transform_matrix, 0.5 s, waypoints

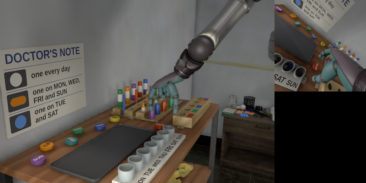R 447 -121 85, 0 0 -100, 97 -25 0, 71, tips 15 4 125, 24 89 126, 6 90 125, -10 40 65, -21 39 60. Base. Camera 320 747 362, 24 -94 -24, -97 -25 0
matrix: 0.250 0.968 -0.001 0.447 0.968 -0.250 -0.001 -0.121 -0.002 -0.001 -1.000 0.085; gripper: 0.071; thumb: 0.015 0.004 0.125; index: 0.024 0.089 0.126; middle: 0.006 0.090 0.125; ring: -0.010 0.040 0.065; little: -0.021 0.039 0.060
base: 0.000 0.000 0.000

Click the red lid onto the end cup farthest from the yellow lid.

matrix: 0.144 0.990 -0.003 0.462 0.990 -0.144 -0.001 -0.147 -0.001 -0.003 -1.000 0.041; gripper: 0.054; thumb: 0.015 0.012 0.125; index: 0.024 0.080 0.125; middle: 0.006 0.082 0.125; ring: -0.010 0.040 0.066; little: -0.020 0.039 0.060
